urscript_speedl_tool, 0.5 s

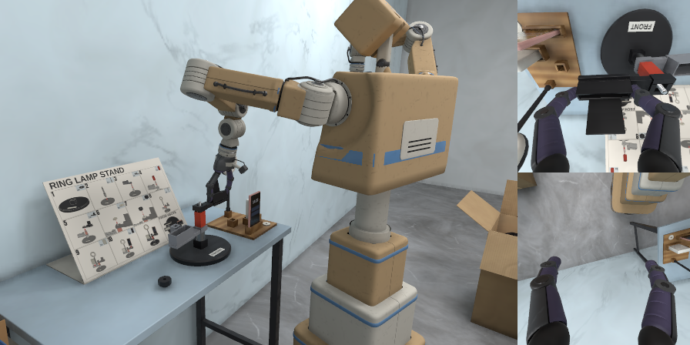R 401 106 1553, -1 100 0, -77 -1 -64, 126, tips 0 -74 146, 0 74 147. L -127 381 1170, -20 97 12, -51 0 -86, 73, tips 0 46 146, 0 -44 146. Base. Camera 555, 1 25 97, 100 -3 0

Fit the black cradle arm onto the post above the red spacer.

speedl(in_tool([0.000, 0.000, 0.000, 0.00, 0.00, 0.00]), a=5) # right
rq_move(0) # right
set_thumb([0.000, 0.000, 0.000]) # right
set_index([0.000, 0.000, 0.000]) # right
speedl(in_tool([0.002, 0.001, 0.006, 0.00, 0.00, 0.00]), a=5) # left
rq_move(162) # left
set_thumb([0.000, 0.083, 0.023]) # left
set_index([0.000, -0.117, 0.052]) # left
set_base([0.000, 0.000, 0.000])
